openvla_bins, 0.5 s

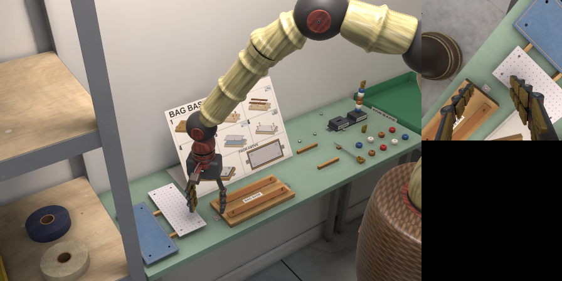R -10 191 1310, 5 82 56, -97 -10 24, 74. Base. Camera 975, -4 -82 -57

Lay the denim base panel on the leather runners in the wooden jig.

69 139 119 125 72 90 181 128 128 128
